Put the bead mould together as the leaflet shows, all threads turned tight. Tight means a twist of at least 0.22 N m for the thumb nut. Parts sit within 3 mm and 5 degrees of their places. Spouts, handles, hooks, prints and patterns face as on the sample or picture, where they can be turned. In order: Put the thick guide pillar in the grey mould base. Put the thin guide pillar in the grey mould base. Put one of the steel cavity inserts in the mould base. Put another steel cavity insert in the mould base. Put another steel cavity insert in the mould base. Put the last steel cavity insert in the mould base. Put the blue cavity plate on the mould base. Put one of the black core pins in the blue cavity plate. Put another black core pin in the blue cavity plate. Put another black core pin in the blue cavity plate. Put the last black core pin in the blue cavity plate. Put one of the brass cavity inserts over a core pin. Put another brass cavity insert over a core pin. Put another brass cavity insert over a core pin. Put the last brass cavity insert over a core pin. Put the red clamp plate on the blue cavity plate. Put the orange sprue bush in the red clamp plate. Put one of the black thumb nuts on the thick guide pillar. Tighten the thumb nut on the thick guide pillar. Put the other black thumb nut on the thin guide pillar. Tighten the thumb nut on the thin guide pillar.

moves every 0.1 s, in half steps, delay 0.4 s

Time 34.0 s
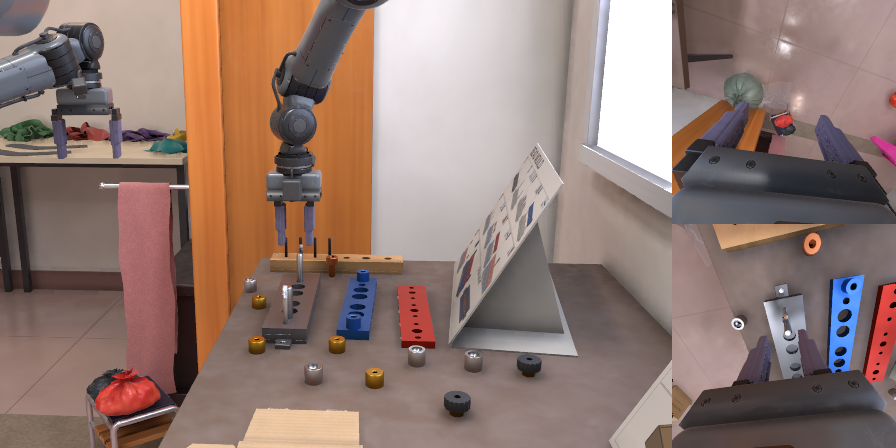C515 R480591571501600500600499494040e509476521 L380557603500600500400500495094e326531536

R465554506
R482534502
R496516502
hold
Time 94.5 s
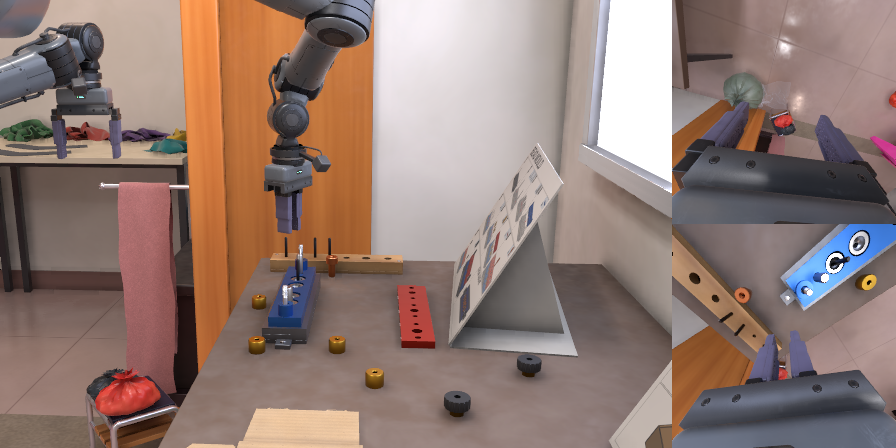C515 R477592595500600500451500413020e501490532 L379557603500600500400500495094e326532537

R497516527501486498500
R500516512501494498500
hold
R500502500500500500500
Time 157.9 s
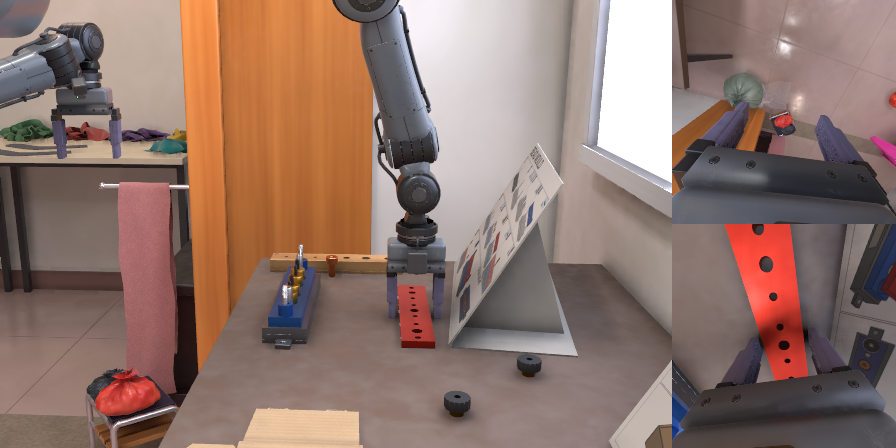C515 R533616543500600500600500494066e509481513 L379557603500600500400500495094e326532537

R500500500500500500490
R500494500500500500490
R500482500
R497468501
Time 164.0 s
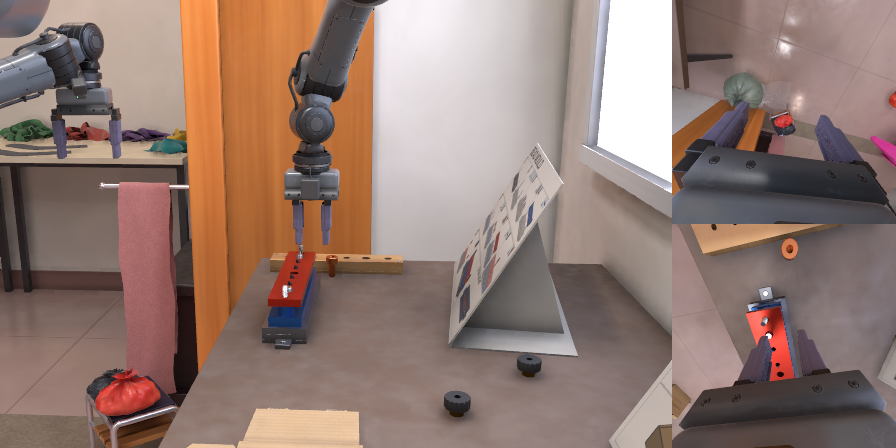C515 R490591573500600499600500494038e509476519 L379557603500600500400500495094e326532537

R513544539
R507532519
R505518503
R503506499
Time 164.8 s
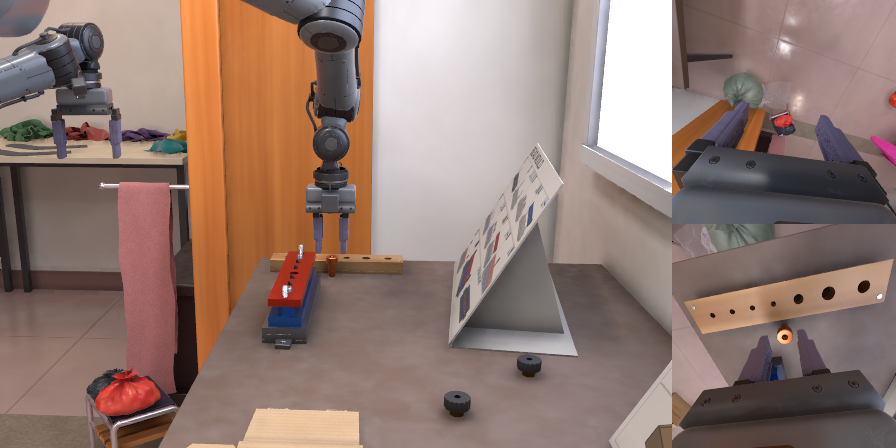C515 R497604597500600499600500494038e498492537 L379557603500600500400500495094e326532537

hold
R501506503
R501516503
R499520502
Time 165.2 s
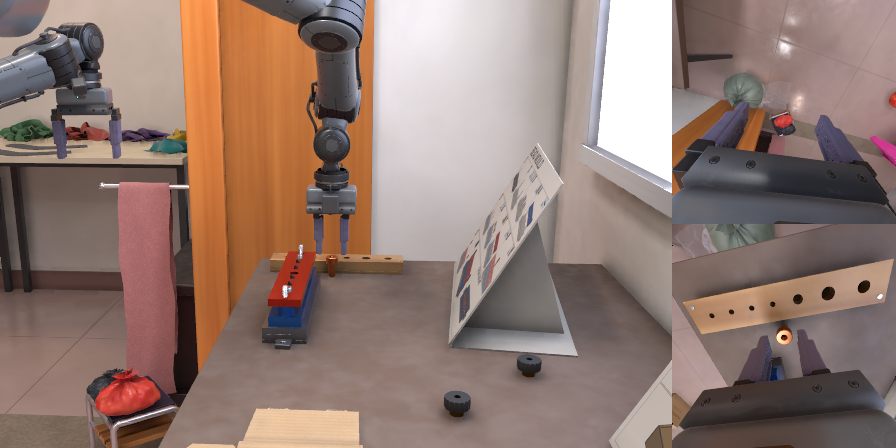C515 R498604597500600500600500494038e498492536 L379557603500600500400500495094e326532537

R500520500
R502512501
hold
R500500500
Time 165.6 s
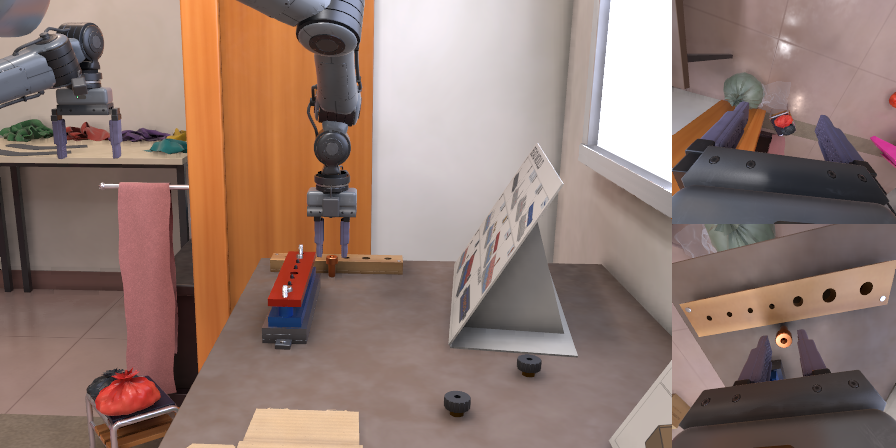C515 R498606597500600500600500494038e497493537 L379557603500600500400500495094e326532537

R500500500500500500462
hold
hold
hold
hold
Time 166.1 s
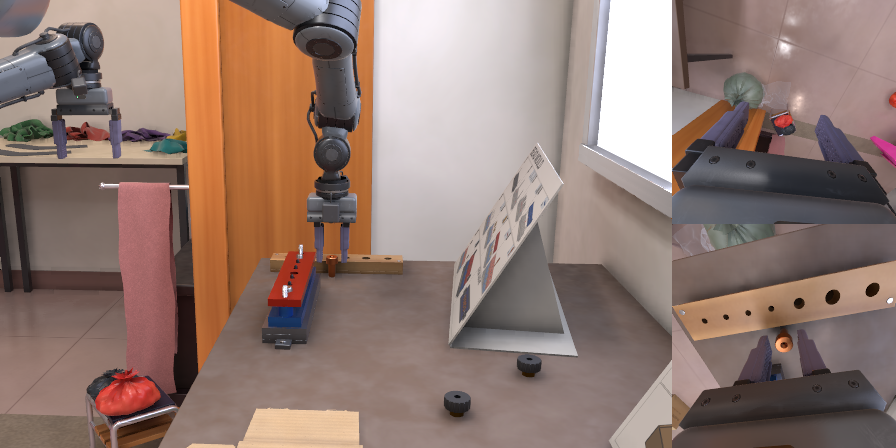C515 R498608597500600500600500494038e496495538 L379557603500600500400500495094e326532537

hold
R500498500
R500488500
R500474500
R499454494
R496436483
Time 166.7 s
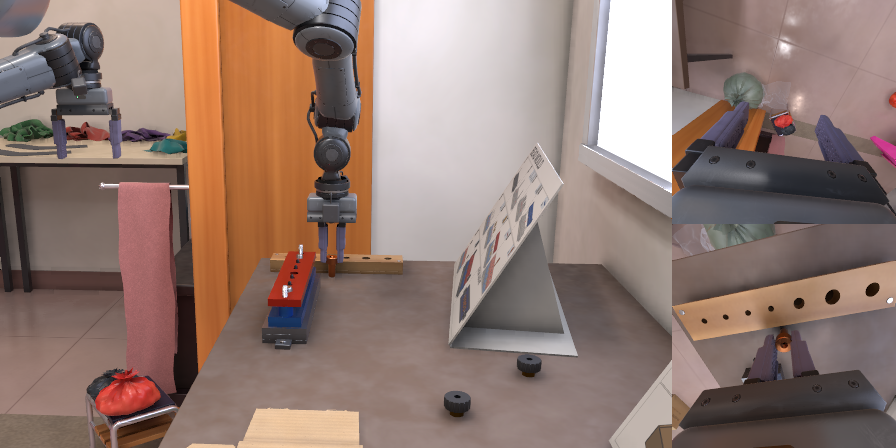C515 R498608597500600500600500494022e496495538 L379557603500600500400500495094e326532537

R489428462
R482428440
R477438425
R474450419
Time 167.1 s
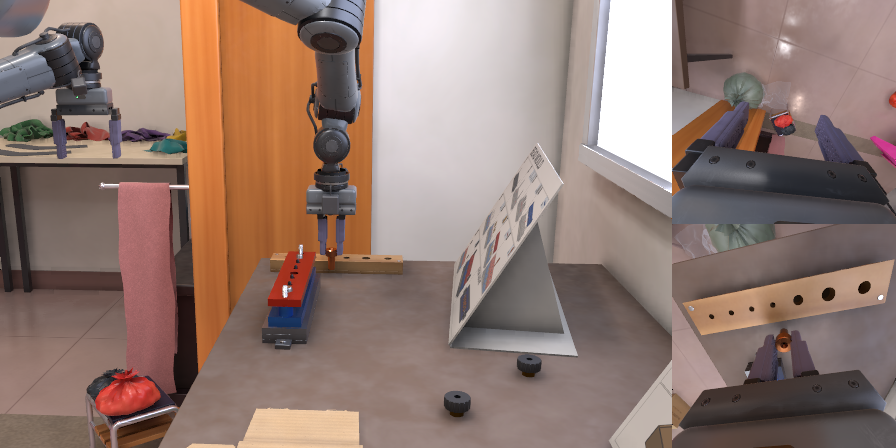C515 R497603597500600500600500494022e499491536 L379557603500600500400500495094e326532537

R472470415
R472488415
R471502409
R470510407
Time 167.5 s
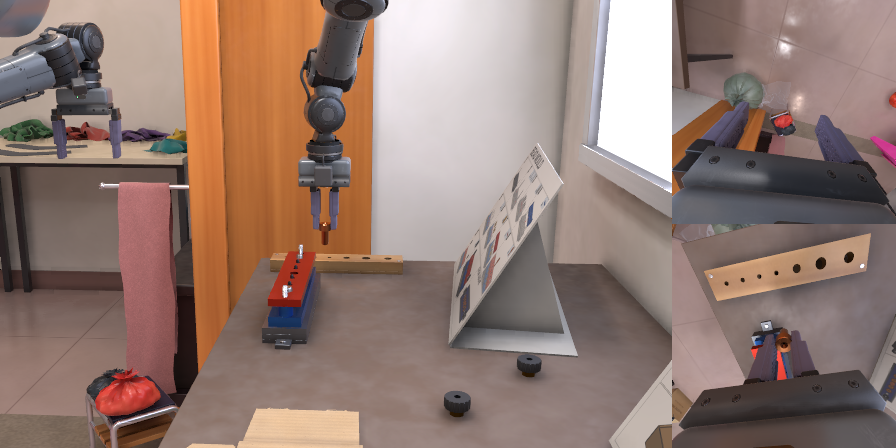C515 R493586583500600500600500494022e509475520 L379557603500600500400500495094e326532537

R471514412500500500500
R475516424
R483520449
R493522474
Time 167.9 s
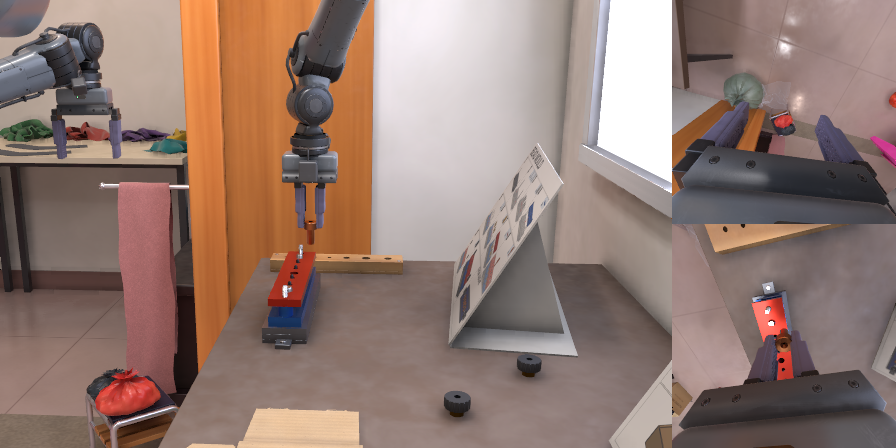C515 R487583566500600500600500494022e511468513 L379557603500600500400500495094e326532537

R498514492
R500504500
hold
hold
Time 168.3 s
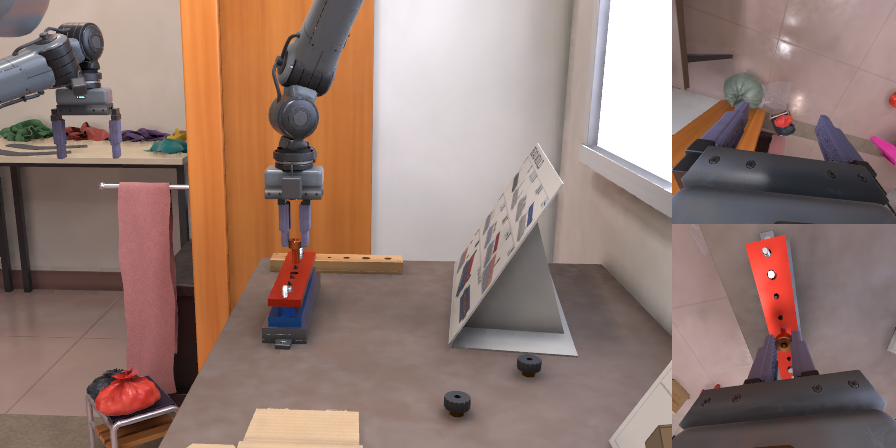C515 R482587549500600500600500494022e512463508 L379557603500600500400500495094e326532537

R500502500
R500506500
R500508500
R500510500
R500510500
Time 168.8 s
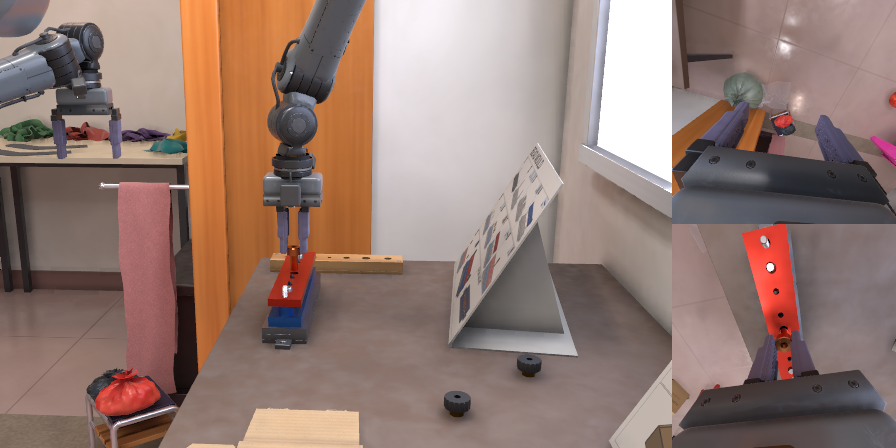C515 R482589548500600500600500494022e512463508 L379557603500600500400500495094e326532537

R500510500
R500510500
R500510500
R500510500
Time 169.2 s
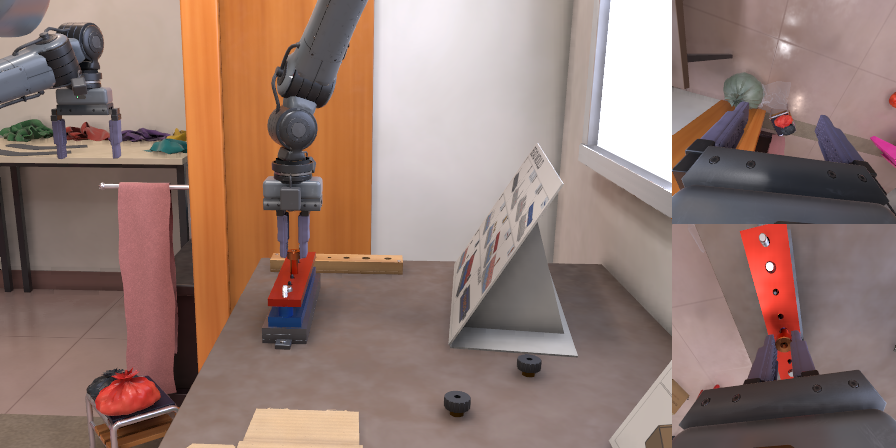C515 R482591548500600500600500494022e512465509 L379557603500600500400500495094e326532537

R502510501
R502510501
R500508500
R500508500
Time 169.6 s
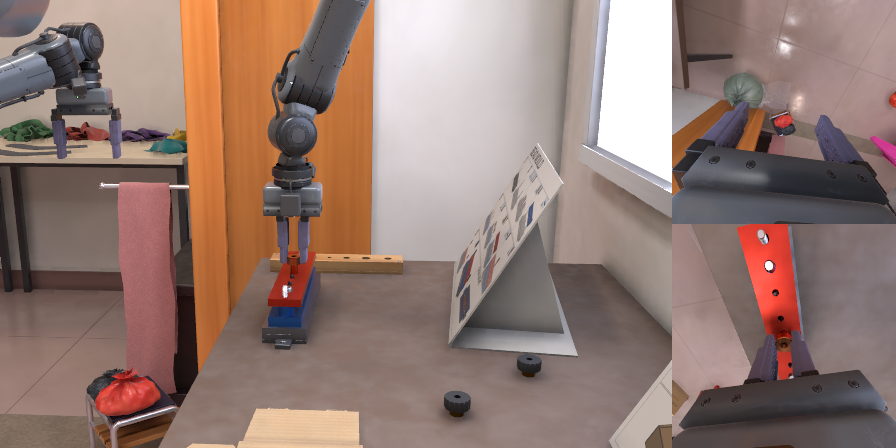C515 R482594548500600500600500494022e512466510 L379557603500600500400500495094e326532537

R500510500
R500510500
R500510500
R500508500
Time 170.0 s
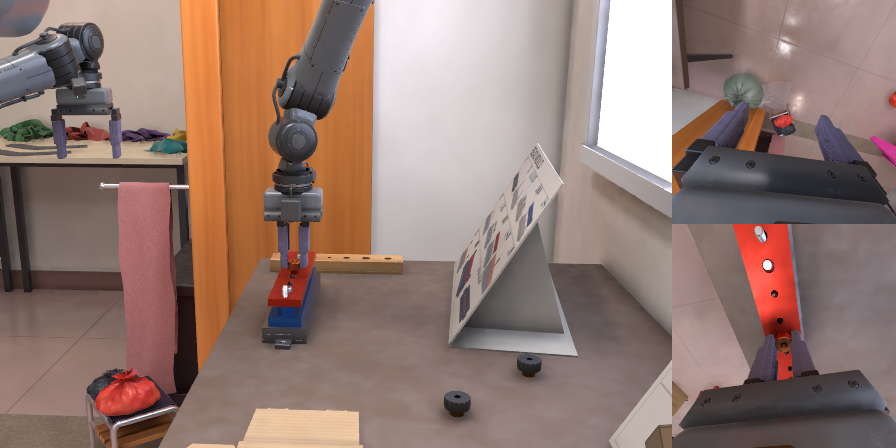C515 R482596548500600500600500494022e512468510 L379557603500600500400500495094e326532537

R500500500
hold
hold
hold
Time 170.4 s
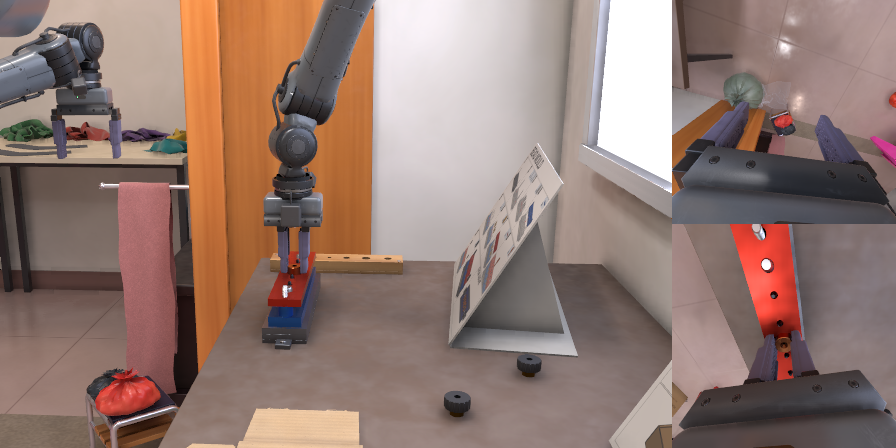C515 R482598548500600500600500494022e511470511 L379557603500600500400500495094e326532537

hold
hold
R500500500500500500512
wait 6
R500490500
R500478500500500500513
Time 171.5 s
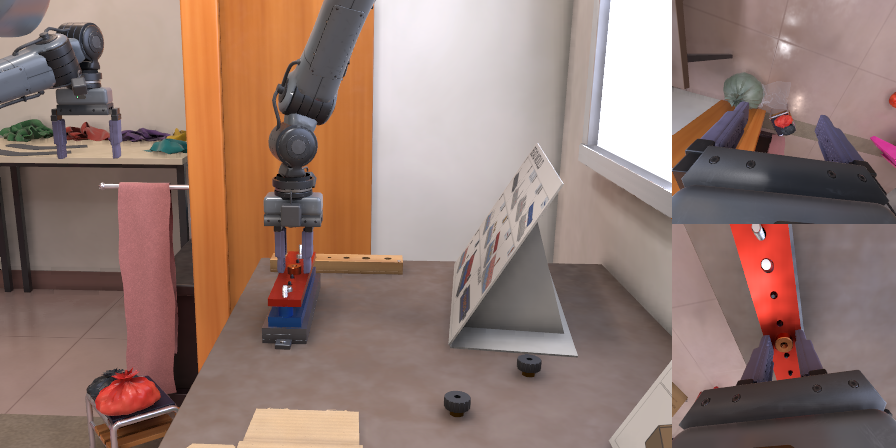C515 R482598548500600500600500494034e511470511 L379557603500600500400500495094e326532537

R507474490500498500500
R516476475500494500500
R530488453500486500500
R544500433500480500500
R552506419500478500500
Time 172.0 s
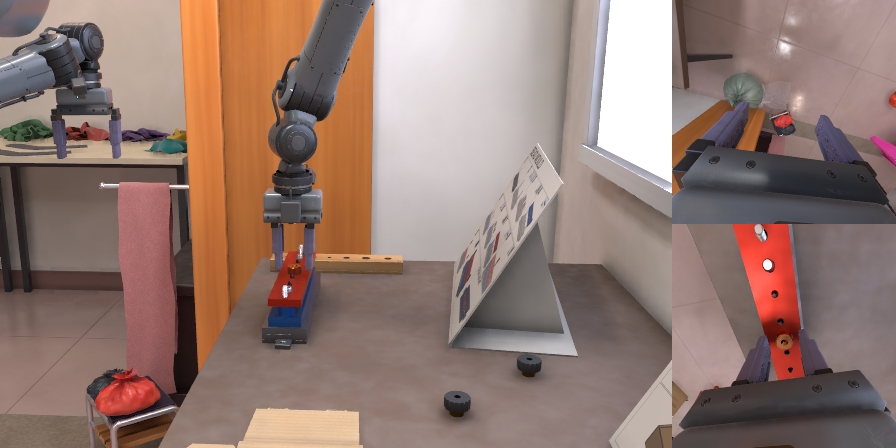C515 R482595548500600500600500494047e512468510 L379557603500600500400500495094e326532537

R554510416500476500500
R554514416500476500500
R554514413500476500500
R556514414500476500500
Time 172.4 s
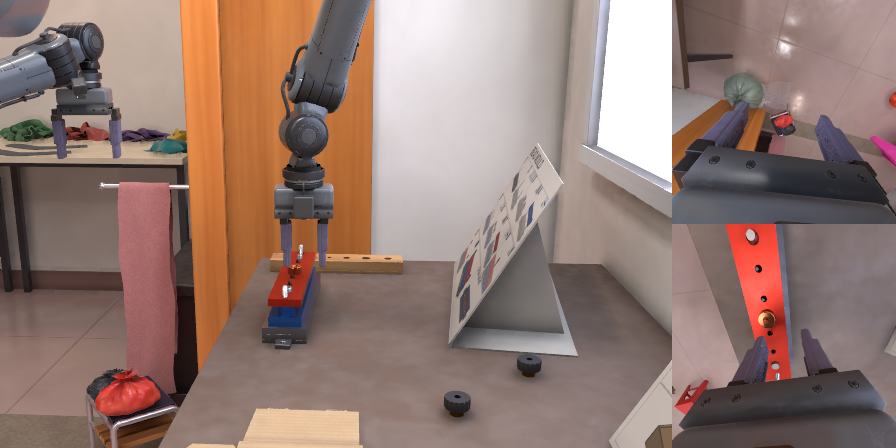C515 R488593539500600500600500504047e512459506 L379557603500600500400500495094e326532537

R554514416500476500500
R554512416500476500500
R556512414500476500500
R556514414500476500500
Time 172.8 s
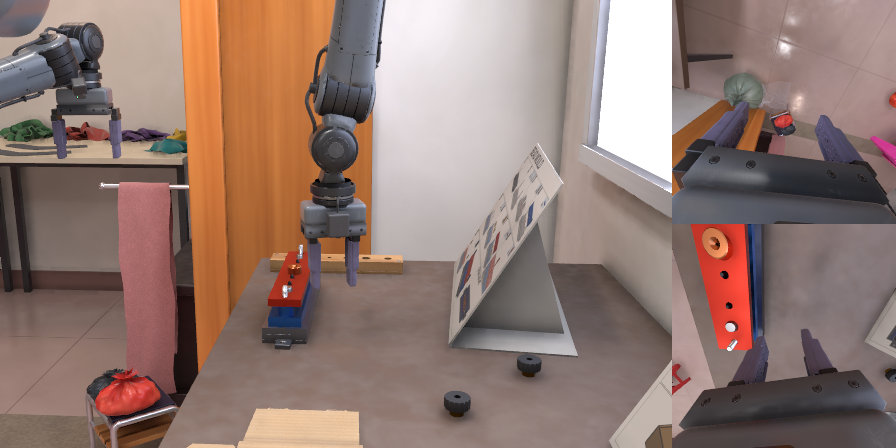C515 R500595520500600500598500522047e512452503 L379557603500600500400500495094e326532537

R554514416500476500500
R554514416500476500500
R554514416500476500500
R554514416500476500500
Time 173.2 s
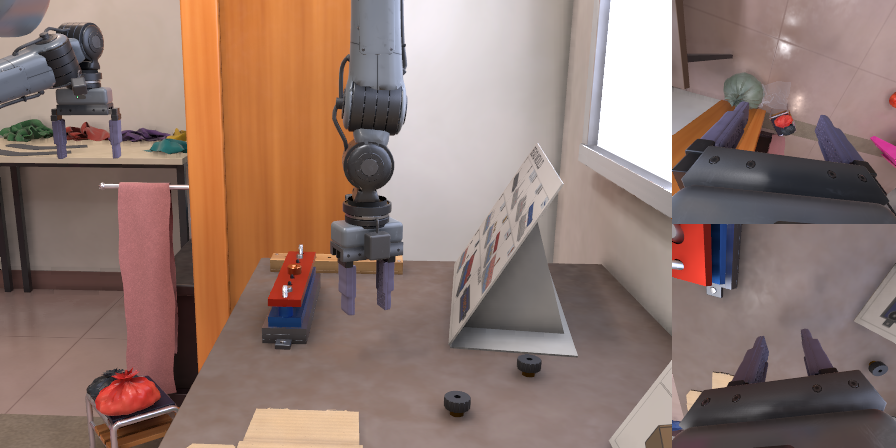C515 R514599498500600500591500542047e512454503 L379557603500600500400500495094e326532537

R554514416500476500500
R552516419501478498500
R546518425501480498500
R532518447498486499500
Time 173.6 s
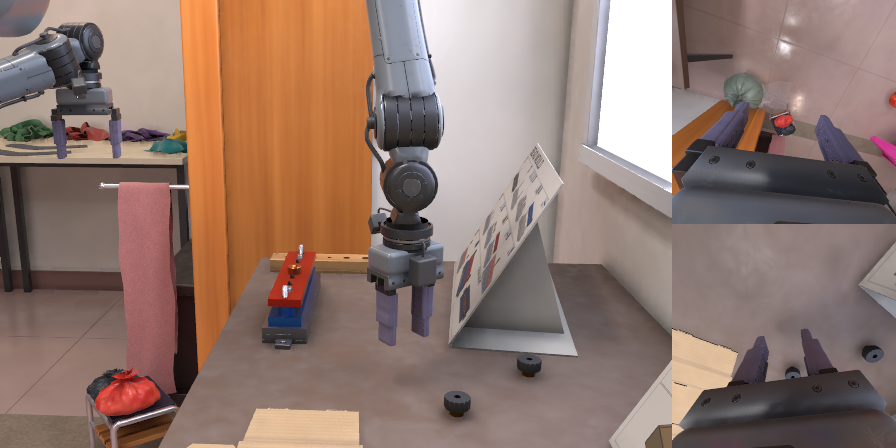C515 R525601482500600500582500557047e512460503 L379557603500600500400500495094e326532537

R517520473498492499500
R507516493
hold
hold
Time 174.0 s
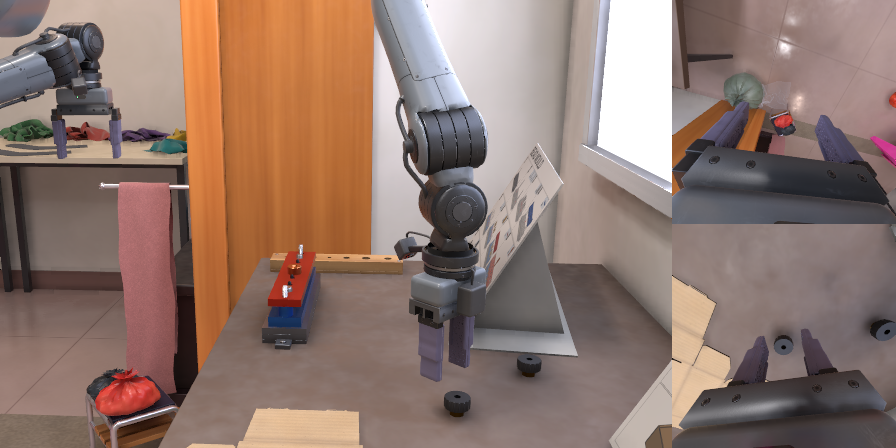C515 R537605462500600500570500571047e511476499 L379557603500600500400500495094e326532537

hold
R500506500
R501512498
R501518498
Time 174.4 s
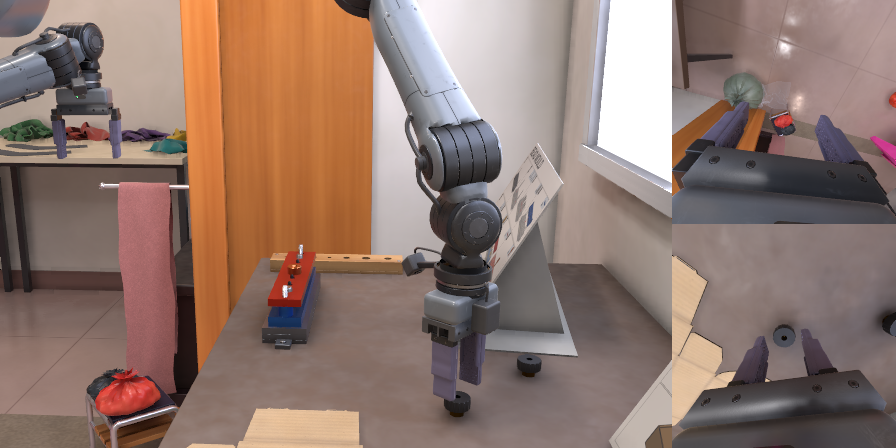C515 R538608460500600500569500573047e511479498 L379557603500600500400500495094e326532537

R500524500
R499522502
R500514500
R502506501
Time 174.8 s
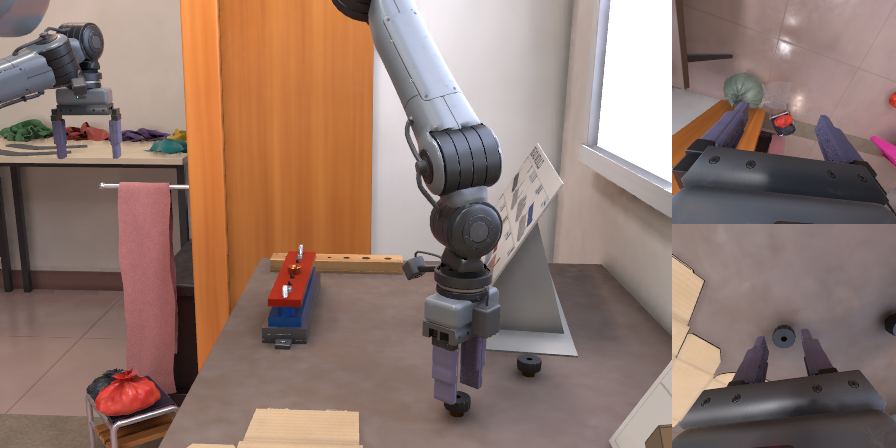C515 R538610460500600500569500572047e510481498 L379557603500600500400500495094e326532537

hold
hold
R500500500502500501460
R500500500502500501460
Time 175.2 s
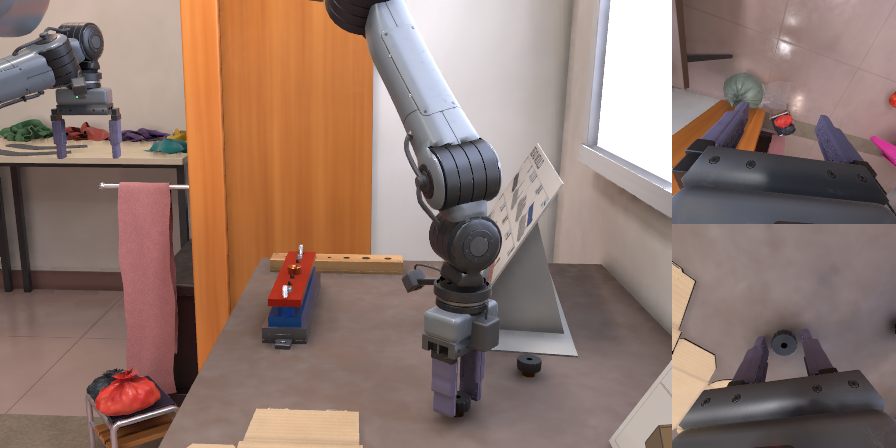C515 R538614460500600499569500572047e509485497 L379557603500600500400500495094e326532537

R498500499500500500460
R500500500500500500460
hold
hold
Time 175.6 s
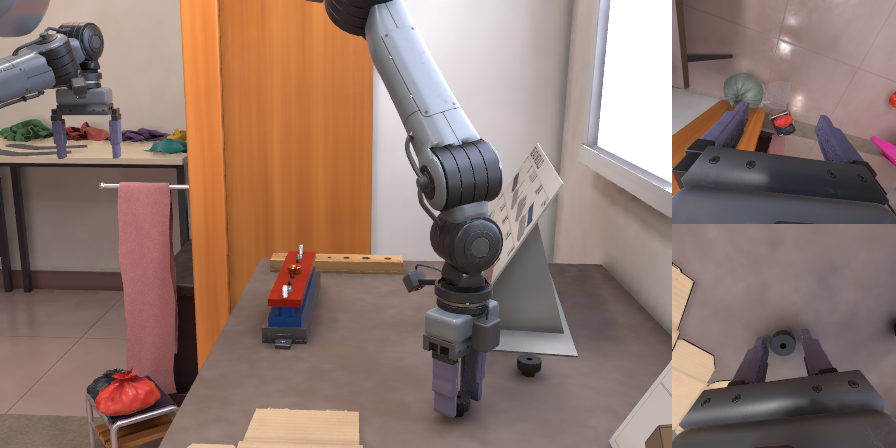C515 R538614460500600500569500572047e509485497 L379557603500600500400500495094e326532537

R500498500
R500486500
R498474503
R486468515
R470468531500498500500
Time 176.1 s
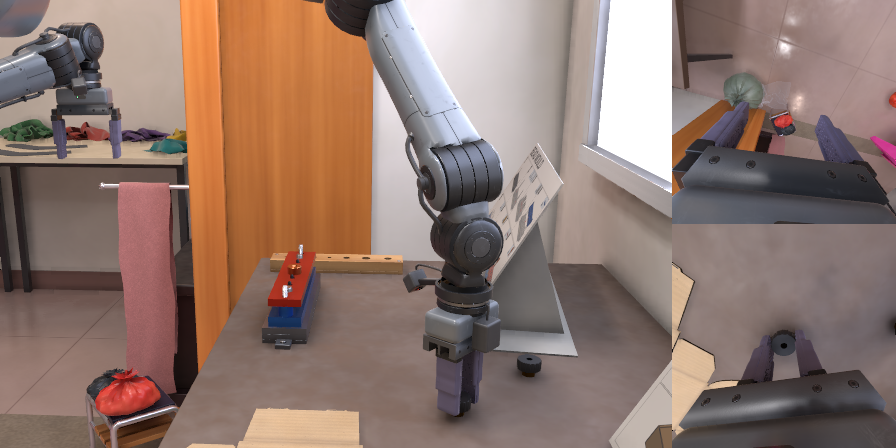C515 R538614460500600500569500572032e509485497 L379557603500600500400500495094e326532537

R451472549500496500500
R435474563500494500500
R429472569499494502500
R428472570499494502500
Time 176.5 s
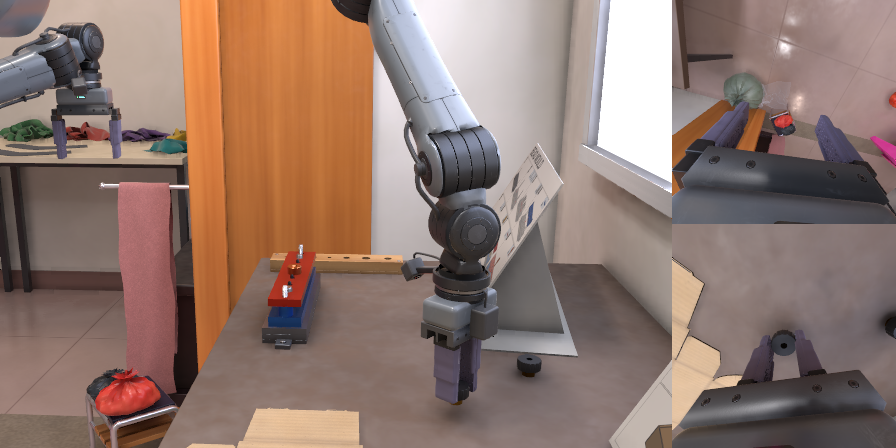C515 R537609461500600500569500573032e511479498 L379557603500600500400500495094e326532537

R427472572499494502500e499440494
R427474572500494500500e498448496
R430474571500494500500e497458498
R431472570499494502500
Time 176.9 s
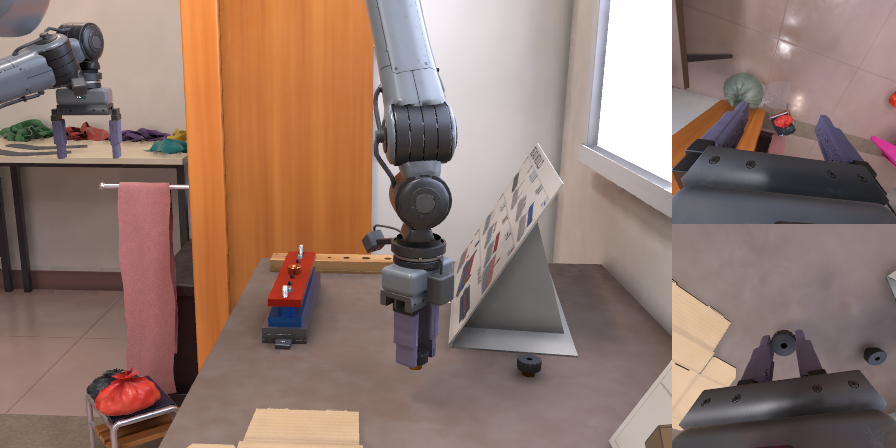C515 R522602476500600500566500575032e512460503 L379557603500600500400500495094e326532537

R427474572501494503500
R428474570500494500500
R430474571500494500500
R431474570500494500500
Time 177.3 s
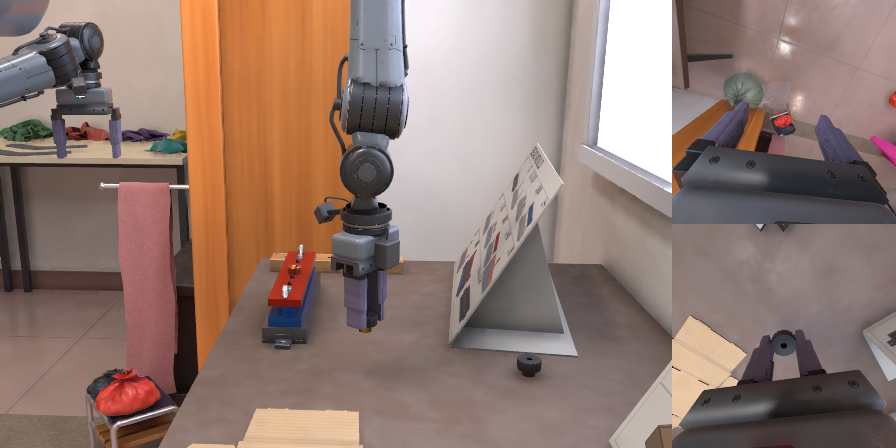C515 R506596493501600500562500579032e512450502 L379557603500600500400500495094e326532537

R436480566500494500500
R445490555500496500500
R463506535
R481516519500498500500
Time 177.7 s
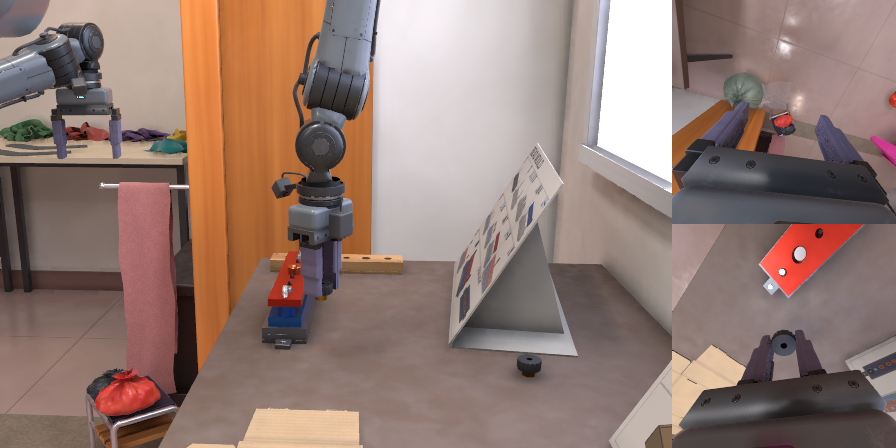C515 R492590506500600500558500581032e511447502 L379557603500600500400500495094e326532537

R493512507
hold
hold
hold
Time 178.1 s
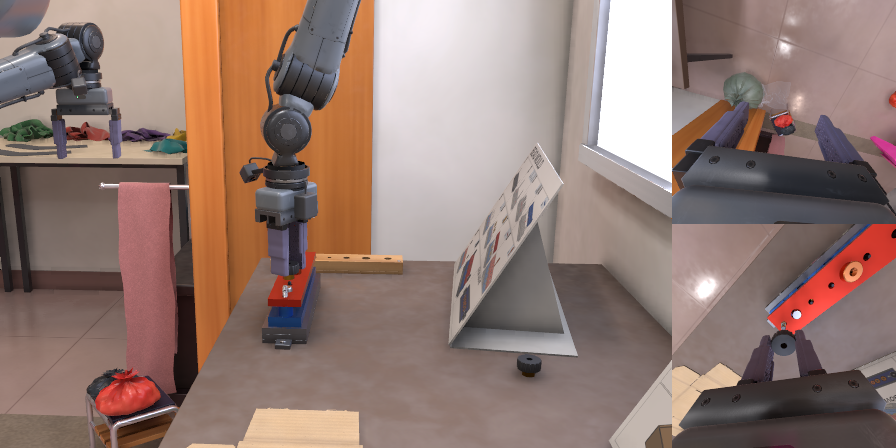C515 R481588518501600500556500583032e512450503 L379557603500600500400500495094e326532537

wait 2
R500502500
R500506500501500503500
R500508500
R500508500
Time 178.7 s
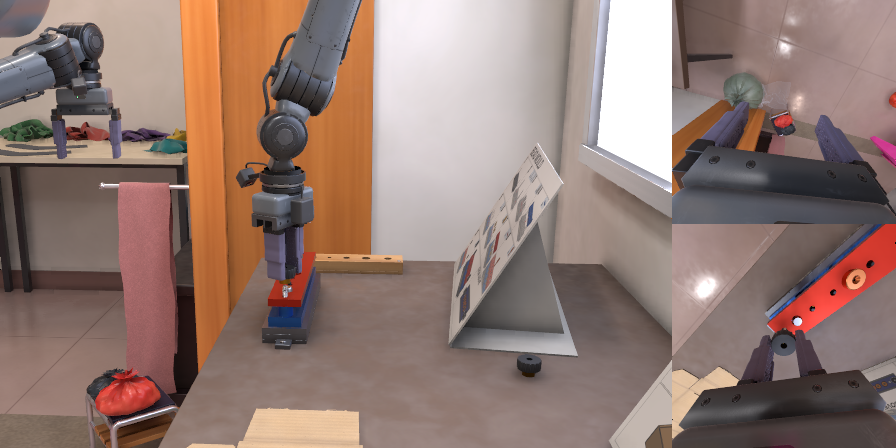C515 R480590519500600500555500583032e512452504 L379557603500600500400500495094e326532537

R500508500
R500510500
R501510498
R500508500
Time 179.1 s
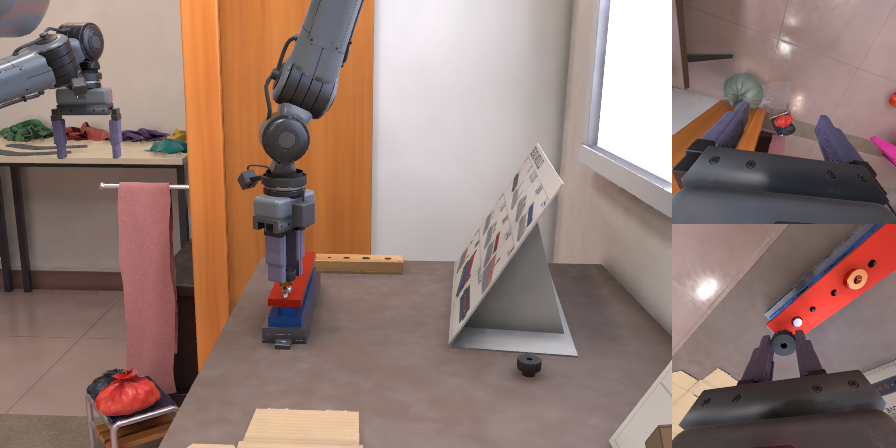C515 R480591519499600500555500583032e512453504 L379557603500600500400500495094e326532537

R500508500
R500508500
R500508500
R500500500
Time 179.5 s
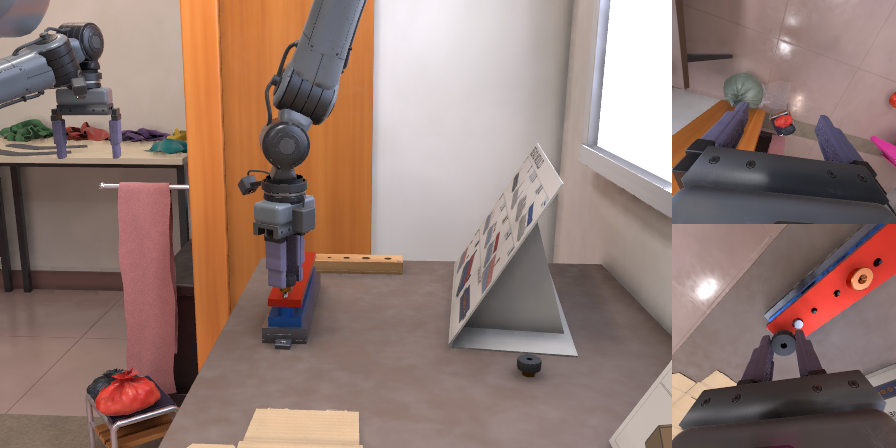C515 R480593519499600500555500583032e512455504 L379557603500600500400500495094e326532537

hold
hold
hold
hold
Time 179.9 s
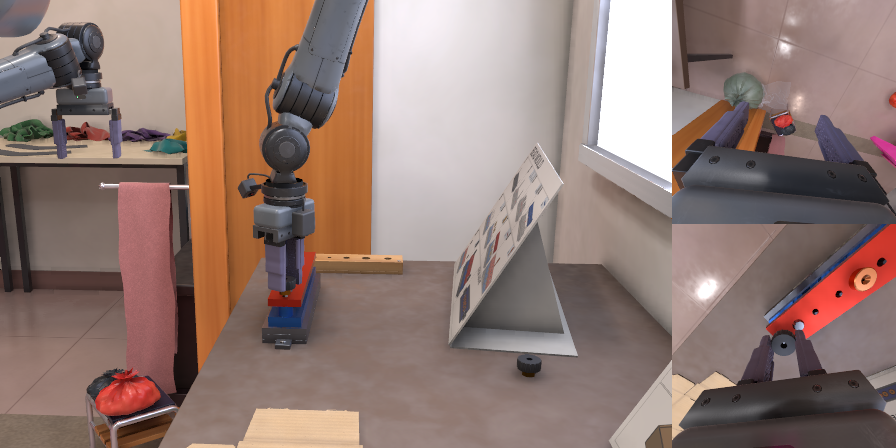C515 R480594519499600500555500583032e512456505 L379557603500600500400500495094e326532537

hold
R500500500500546500500
R500502500500590500500
R500502500500604500500
R500502500500606500500
R500502500500606500500
R502502501499606502500
R502502501499606502500
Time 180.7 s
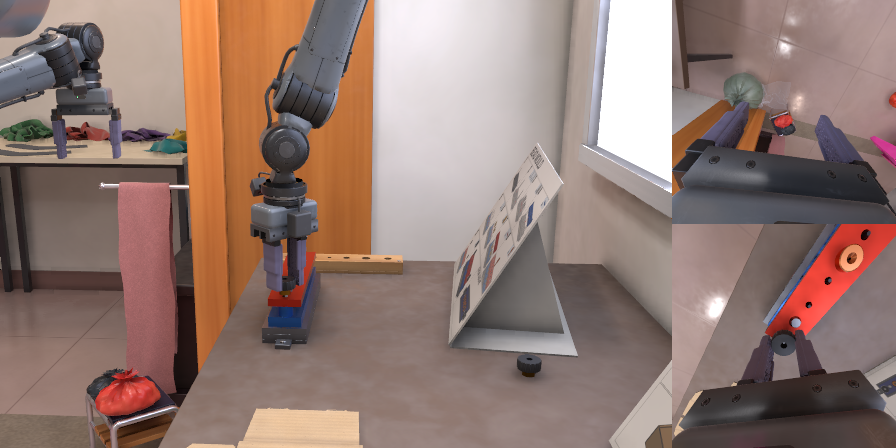C515 R480594519499600500580500560032e512456504 L379557603500600500400500495094e326532537

R502502501500606500500
R502502501500606500500
R502502501499606502500
R502502501499606502500
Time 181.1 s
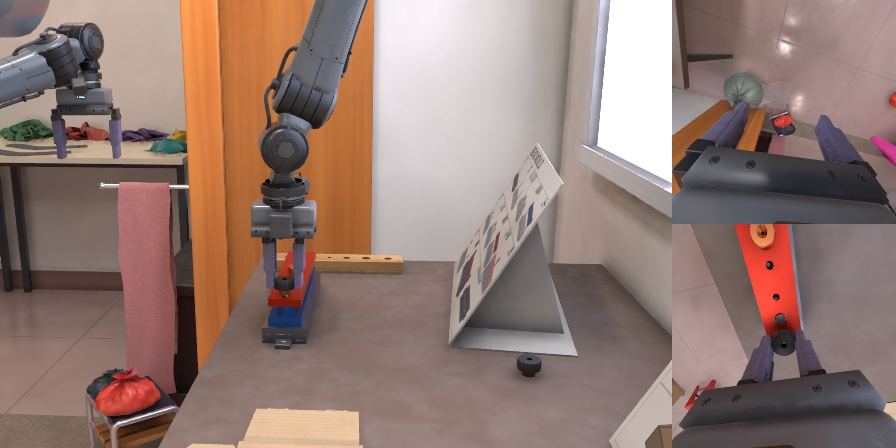C515 R480594519499600500599501483032e512457504 L379557603500600500400500495094e326532537

R503502499498606499500
R503502499498606499500
R503502499498608499500
R503502499498608499500
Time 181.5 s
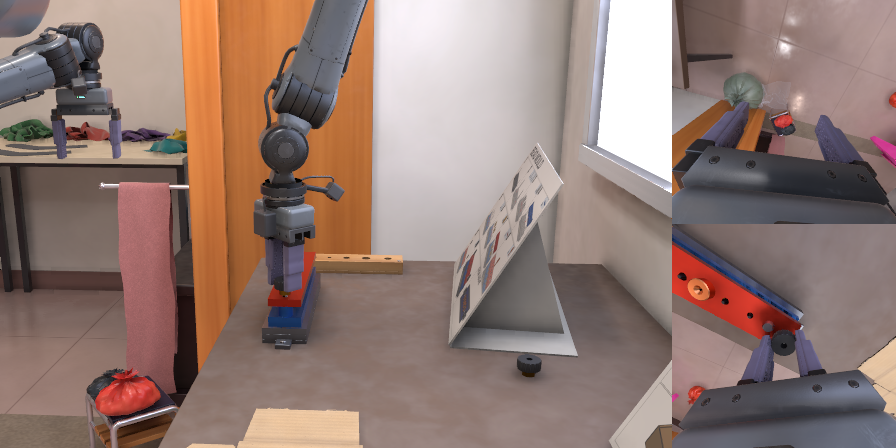C515 R480594519499600500556501417032e512457504 L379557603500600500400500495094e326532537

R503502499499606502500
R503502499499606502500e501502491
R503502499497606501500
R501502498497606501500
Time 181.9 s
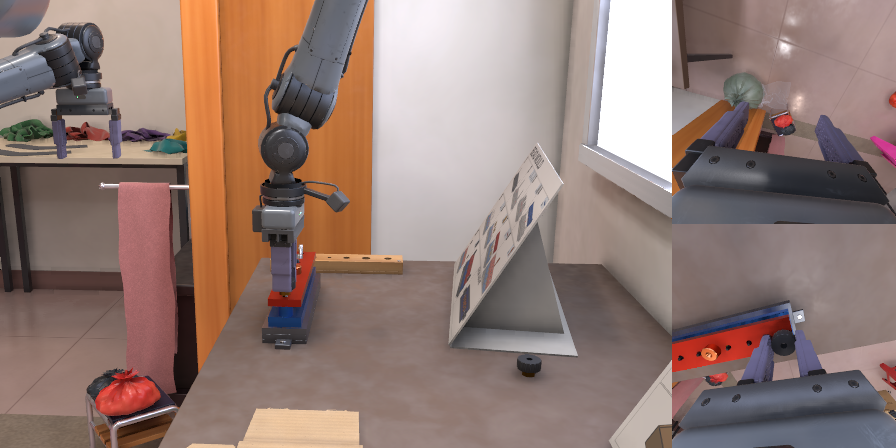C515 R480594519499600501477501403032e512457504 L379557603500600500400500495094e326532537

R501502498499606502500
R501502498499606502500
R501502498499606502500
R501502498499606502500
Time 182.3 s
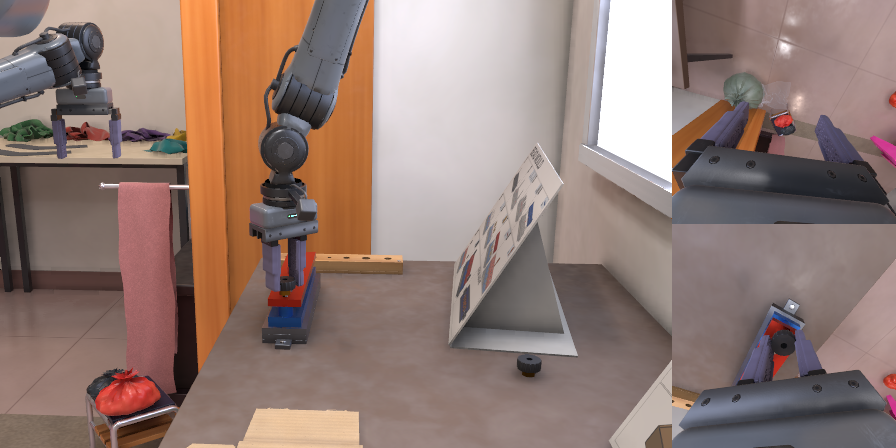C515 R480595519500600501409500459032e512457503 L379557603500600500400500495094e326531537

R501502498499606502500
R501502498499606502500
R501502498499600502510
R501502498500568500509
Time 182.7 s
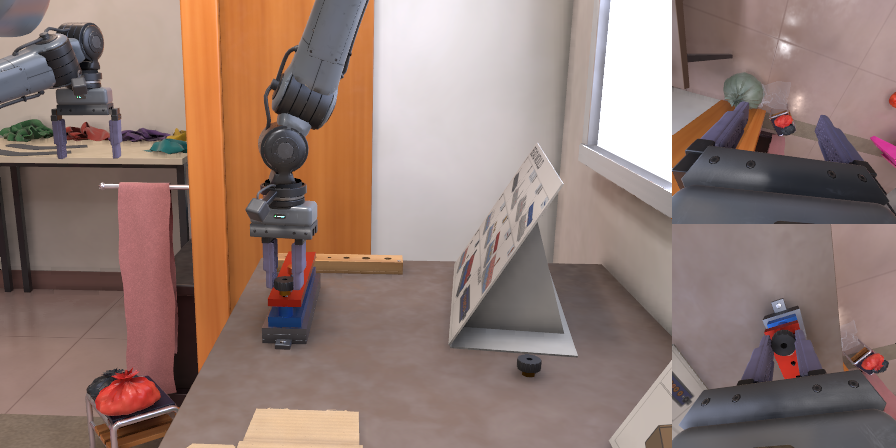C515 R480595519500600501407500538032e512457503 L379557603500600500400500495094e326531537

hold
R500502500500470500500
R497500501500420500500
R498498499500398500500
